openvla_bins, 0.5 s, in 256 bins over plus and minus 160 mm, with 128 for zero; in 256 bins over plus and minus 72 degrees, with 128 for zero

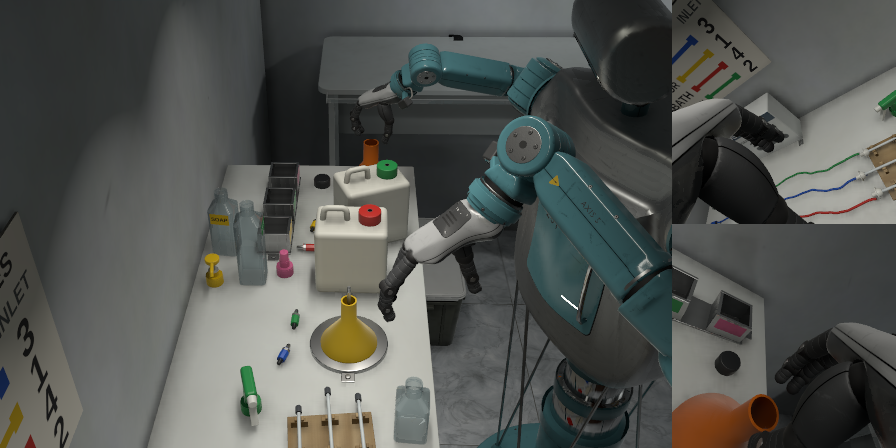R 82 -207 1695, -3 79 62, -86 -34 38, 52, tips 15 13 125, 21 80 125, 4 80 126. L 118 88 911, 1 80 60, 95 -19 24, 96, tips 15 12 123, 21 -106 124, 4 -106 125. Base. Camera 1790, -1 -80 -60

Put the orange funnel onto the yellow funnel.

128 144 140 128 129 129 86 128 132 128 128 123 128 128 123 128 128 128 128 128 128 128 255 128 128 128 128 128 128 128 128 128 128 128 128
